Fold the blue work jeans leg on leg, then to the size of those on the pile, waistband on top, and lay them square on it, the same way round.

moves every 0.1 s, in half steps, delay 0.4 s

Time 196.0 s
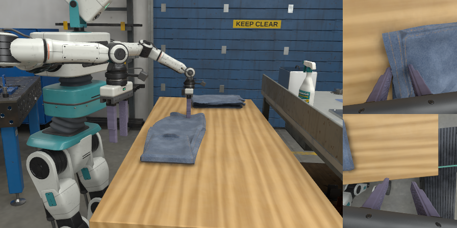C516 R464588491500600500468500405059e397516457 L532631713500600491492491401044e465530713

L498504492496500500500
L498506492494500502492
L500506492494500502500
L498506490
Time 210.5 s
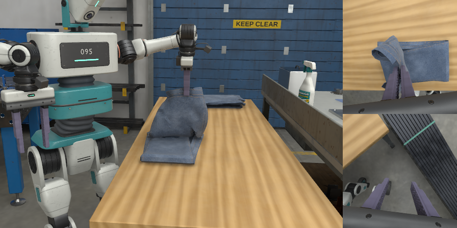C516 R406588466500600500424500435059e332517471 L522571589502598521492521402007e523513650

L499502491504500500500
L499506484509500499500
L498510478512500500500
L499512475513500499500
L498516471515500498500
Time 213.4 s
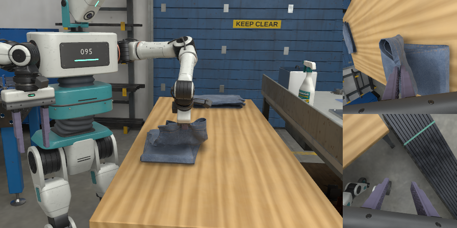C516 R406588466500600500424500435059e332517471 L520598560506570571495572430007e519521581

E548508
hold
hold
hold
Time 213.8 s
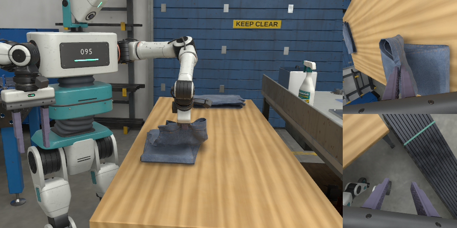C516 R406588466500600500424500435059e331517471 L520598560506570571495572430007e519521581

hold
hold
hold
L499506496504500501500
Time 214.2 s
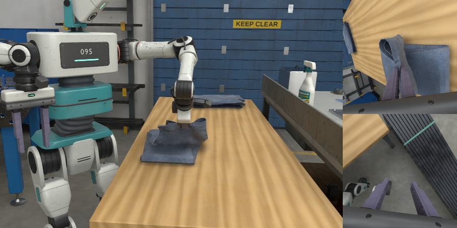C516 R406588466500600500424500435059e331517471 L520598560506570571495572430007e519521581

L499512490
L498520486506500498500
L498524484506500498500
L498528484506500500500
L500530484506500500500
L500532484508500498500
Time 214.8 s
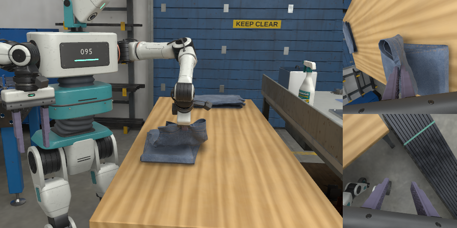C516 R406588466500600500424500435059e331517471 L520599559505569573494573432007e518523579

L498534484508500498500
L498536486506502498500
L499536488506502498500
L499534490504500499500
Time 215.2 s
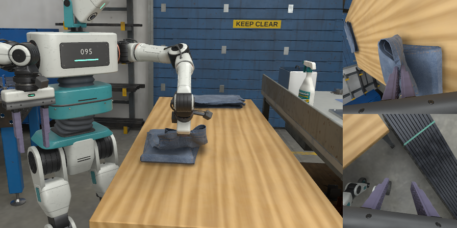C516 R406588466500600500424500435059e331517471 L519605556505565576495576435007e513529573

L500532492504500501500
L500528494
L499522496502500499500
L499512498
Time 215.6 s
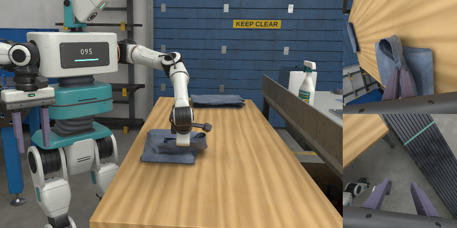C516 R406588466500600500424500435059e332517471 L519613553506561579495579439007e506538566

hold
L500502500
hold
hold
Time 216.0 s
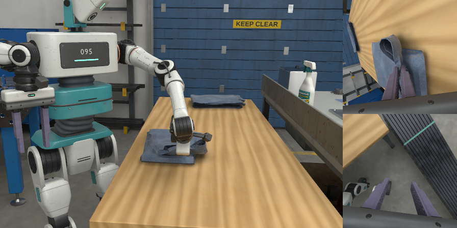C516 R406588466500600500424500435059e332517471 L519619552506559581495581441007e500545562

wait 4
L500506500
L499514498498500501500
L499518496496500501500
L499516496496500499500
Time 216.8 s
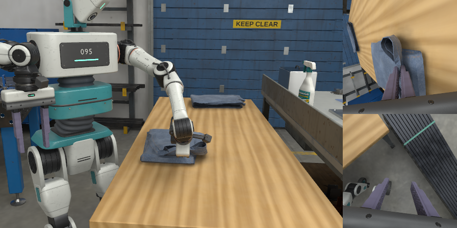C516 R406588466500600500424500435059e331517471 L519620551506559580496581441007e500545562

L499510498
L500504500498500501500
hold
hold
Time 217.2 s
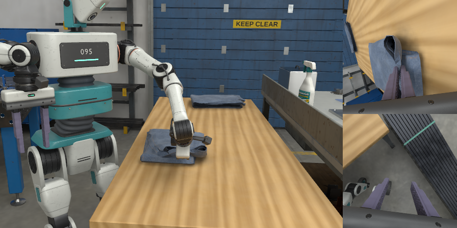C516 R406588466500600500424500435059e331517471 L519623551506561579495580440007e499547562

hold
L501500502500500500514
hold
hold
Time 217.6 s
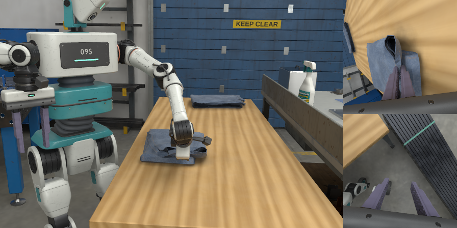C516 R406588466500600500424500435059e331517471 L519623551506562578495579438007e500547562

hold
hold
hold
hold
hold
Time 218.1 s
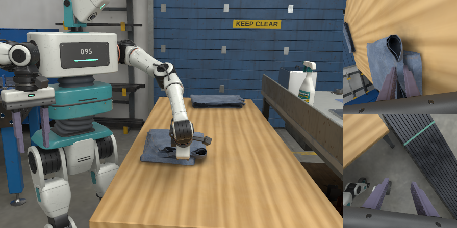C516 R406588466500600500424500435059e331517471 L519623551506562578495579438020e500547563

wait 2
L499500496498500501500
L499502488494500502500
L499502482490500501500
L498502478487500499500
L498502476486500502500
L497504474486500502500
L499502473484500500500
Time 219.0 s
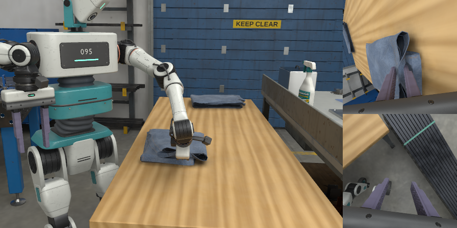C516 R406588466500600500424500435059e331517471 L519624550506563577495578437020e500546562

L499500471482500501500
L498498469480500503500
L498498468480500503500
L497494466480500501500
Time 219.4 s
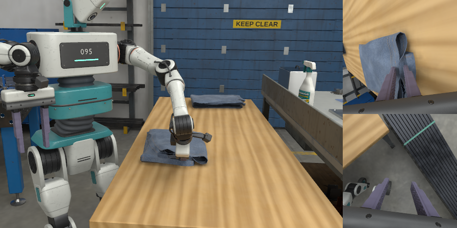C516 R406588466500600500424500435059e331517471 L518624545505570571495571430021e502544563

L495490464480500501500
L496486468478500502500
L496484476478500502500
L496478486478498502500e535458536
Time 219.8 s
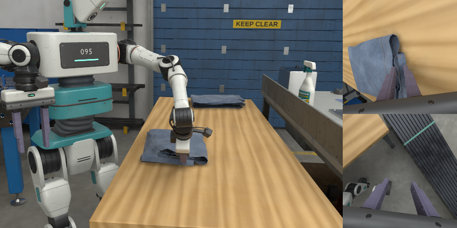C516 R406588466500600500424500435059e331517471 L518624538505580560494560420021e505539565

L495472495478498502500
L492468502480500501500
L489462507480500503500
L486458510482500503500
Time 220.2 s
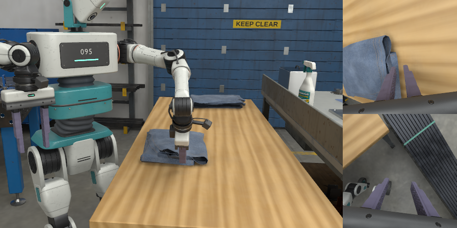C516 R406588466500600500424500435059e331517471 L517621531504589546493546412021e510533570

L485456512484500502500
L486456516488500501500
L486456518490500503500
L487456520492500502500
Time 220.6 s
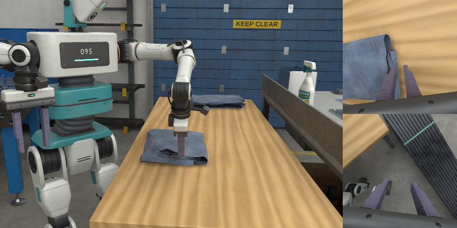C516 R406588466500600500424500435059e331517471 L515614531503595531493531405021e518524580

L487458522492500502500
L488462524494500502500
L490466523496500501500
L491470521496500501500
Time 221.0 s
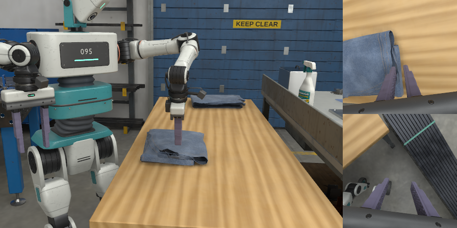C516 R406588466500600500424500435059e331517471 L512604535502598521492521403021e523517591

L491474521
L494480516498500501500
hold
hold
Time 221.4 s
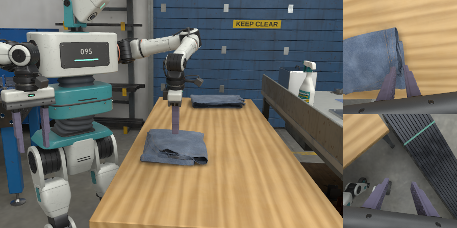C516 R406588466500600500424500435059e331517471 L510596539502599515492516402021e525512600

hold
hold
hold
B500500506
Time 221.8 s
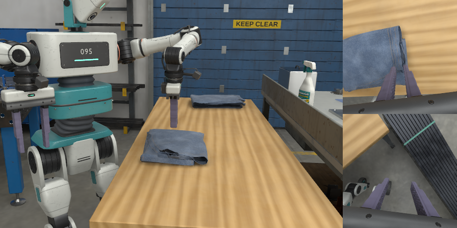C516 R406588466500600500424500435059e331517471 L508592543501599513492513401021e526510605

B500500516
B500500529
R502500501 L500500502 B500500541
B500500552
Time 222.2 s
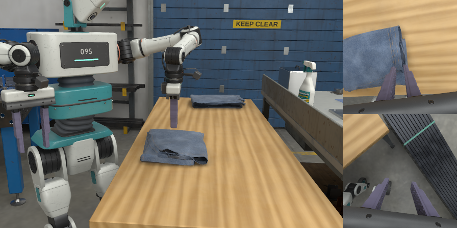C516 R407588466500600500424500435059e331517471 L508592543501599514492514401021e526511605

R502500502 L502500502 B500500561
L502500502500498500500 B500500568
R502500500 L500500502 B500500572
B500500575
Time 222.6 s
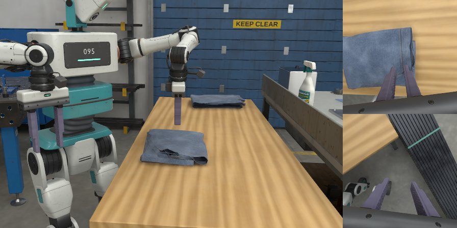C516 R419588468500600500431500428059e341517466 L513592554500599514502514401021e525511615

B500500576
B500500575
B500500571
B500500565
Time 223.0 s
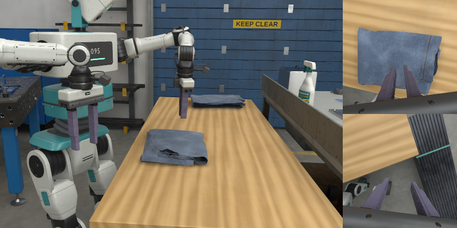C516 R445588475500600500447500415059e368517457 L518592579497599513524514404021e517511640

B500500558
B500500548
B500500537
R498500499 L501500498 B500500525
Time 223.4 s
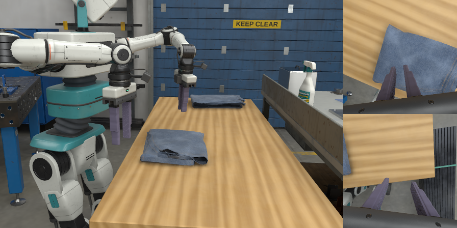C516 R469588488500600500468500405059e399517454 L518592606494599512544514411021e503511666

B500500513
R497500497 L499500497500502500500
R499500497
L501500498
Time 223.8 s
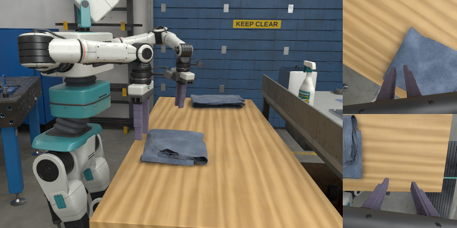C516 R482588499500600500481500402059e420517456 L515592622492599511556514418021e491511681

hold
hold
hold
E497500
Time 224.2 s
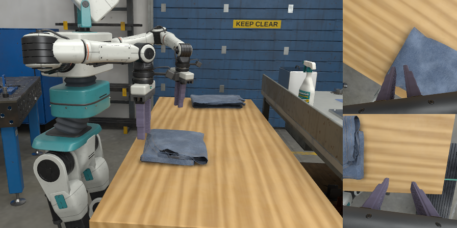C516 R483588499500600500482500402059e422517456 L514592623492599511556514418021e489511682

E479498
E449495
E419492
E403491
E407491
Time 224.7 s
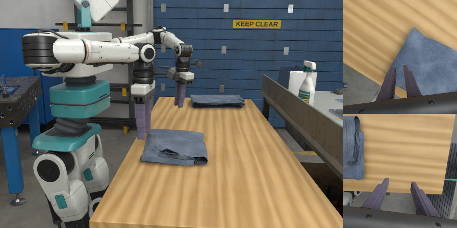C516 R483588500500600500482500402059e422517456 L514592623492599511556514418021e489511682

E432494
hold
hold
hold
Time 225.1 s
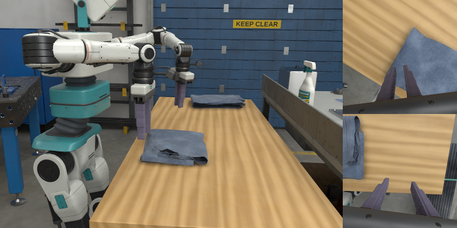C516 R483588500500600500482500402059e422517456 L514592623492599511556514418021e489511682

hold
hold
hold
R500500502 L500500500500502500504
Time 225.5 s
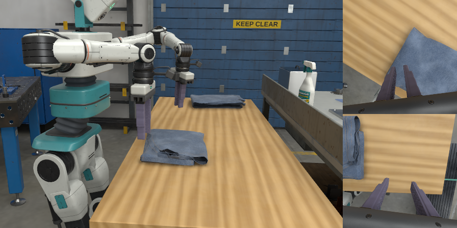C516 R483588500500600500482500402059e422517456 L514592623492599511556514418021e489511682

R507506511 L500504500498506500500
R512510523502498500504 L500510500496512498509
R517514532502496500500 L500514502494516499500
R520518538504498500508 L498514502494516499506
R524520542504498500500 L498516504494518499500
R525522546504496500504 L498518502494518499507
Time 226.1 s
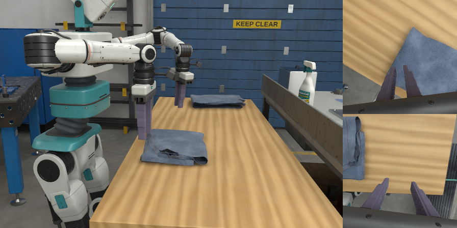C516 R484589501500600500482500402059e423517456 L514592623493599511554513417021e489511683

R527522550 L500520504494518499500
R527524552502498498504 L500520504494518499508
R529524553504496498500 L498520504492520499500
R532526555504496500504e549502531 L498522504492520497507
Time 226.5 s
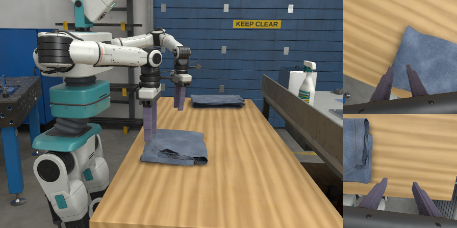C516 R489593510500600502484502401071e431517459 L514596623495600507542508410043e488513686

R532526555504498500500e552502537 L498522504494520497500
R530526557504498500504 L498522504494520499508
R530526555504496500500 L498520502492520499500
R529524551504496498503 L498520502492518499506
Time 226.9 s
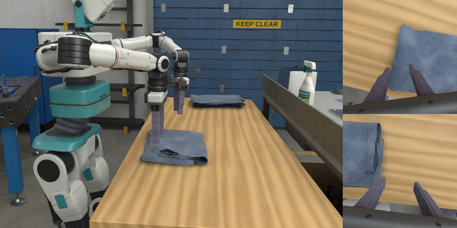C516 R495598521500600504487505401079e441518464 L514600624497600502529503404058e486516689

R527522550504498498500 L498518504494518499500
R525522548504498498503 L498518502494518499505
R524520544 L498516502494518499500
R522518540502498500500 L498516502494516499504
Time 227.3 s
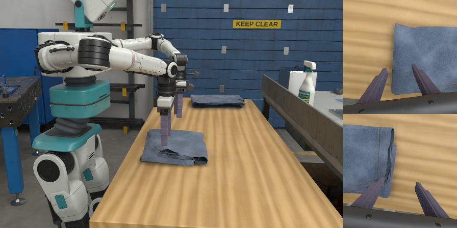C516 R502604533500600507489507401086e452519473 L514605625499600497514497401072e484519693

R517516534504496500500 L498512502494516499500
R515512527 L500510502496514498500
R510506515 L500504500498508498500
hold
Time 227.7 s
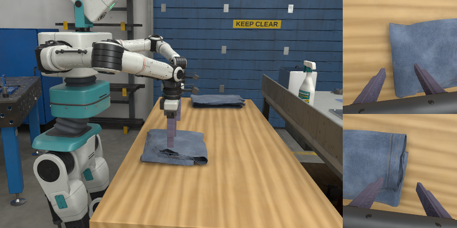C516 R507608543501600509490509401089e460523480 L513609626499600492500492400081e482521696

hold
L500500500
R500502498 L500502500
R500508498 L500508500498500500500
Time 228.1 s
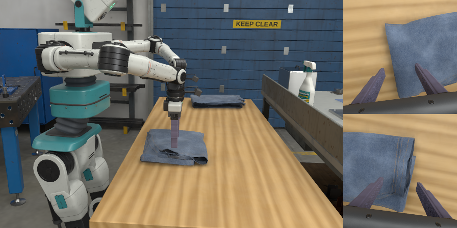C516 R510610548501599510492510401089e463525485 L513610626499599490492490401081e481523697

R498516498502500500497 L500516500498500500496
R500524500 L500524500498500500500
R500528498502500500500 L500528500496500500494
R500530498504500500500 L500532500496500500500e502508498
R500532498504500500495 L500534502496500500500
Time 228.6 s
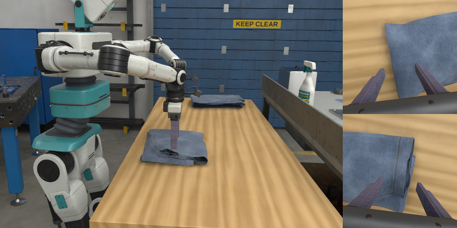C516 R510612548501599511492511401089e463525484 L513612626499599489492489401081e481523697

R500534498 L500532500496500500500
R500536498502500500497 L500534500496500500495
R502532500504500500500 L500532500496500498500
R500528498 L500530500
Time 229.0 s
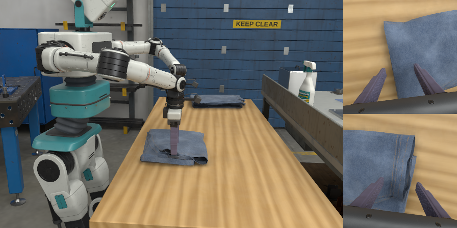C516 R509618548501599513492513401080e463528484 L513618626499599487492487401075e481526698

R500524498502500500500 L500524500496500500500
R500520500 L500520500
R500512500
hold
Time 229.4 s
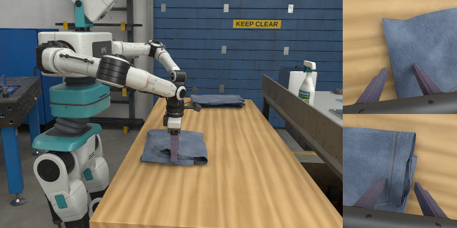C516 R509625547501599515492515401078e463533484 L513625626499599484492484402070e481529698

hold
hold
R500502500 L500504502
hold
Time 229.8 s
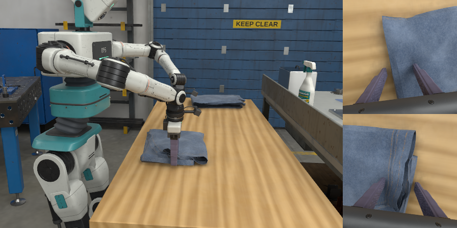C516 R509628547501599516492516402078e462535484 L513628626498598482492482402070e481531698

R500504500
R500504500500500500500 L500502500
R500502500
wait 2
L500502500
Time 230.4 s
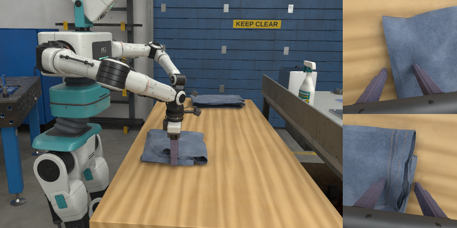C516 R509629547501599516492516402078e462535484 L513629626499598482492482402070e481531698

R500504500 L500504500
hold
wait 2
R500504500 L502504500
R500506500
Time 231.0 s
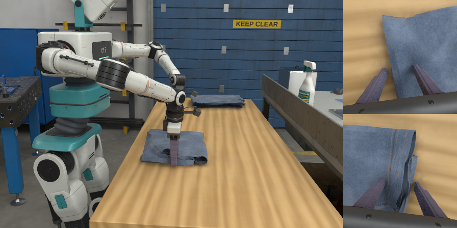C516 R509629547501599516492516402078e462535484 L513629626499598482492482402070e481531698

hold
hold
hold
L500504502
L500506502
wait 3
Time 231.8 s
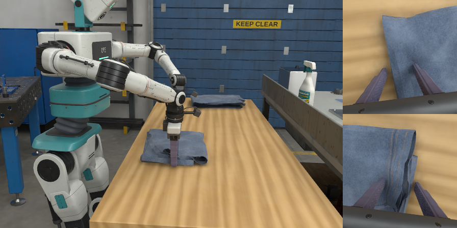C516 R509629547501599516492516402078e462536484 L513629626498598482492482402070e481531697

L500504500
L500506500
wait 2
R500504502500500500493 L502506498500500500494
R500504504502500500488 L502504496498500500490
R501504506502500500500 L501504494
R500506504502500500492 L499506494498500500485
R500504504502500500500 L500506498498500500500
